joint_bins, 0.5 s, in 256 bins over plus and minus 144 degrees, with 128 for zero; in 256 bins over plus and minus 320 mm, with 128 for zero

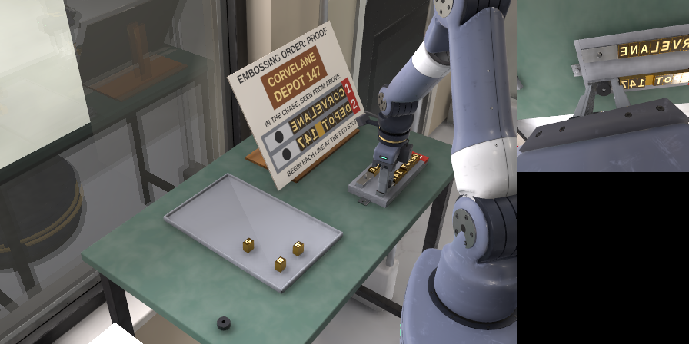R joints 59 37 105 0 37 133, 257 -325 45, 0 -1 -100, -20 -98 1, 34. Torso joints 551. Base. Camera 212 780 874, 25 -76 -60, -95 -30 -2

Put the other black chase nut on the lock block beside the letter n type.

127 125 129 128 131 127 92 128 128 128 128
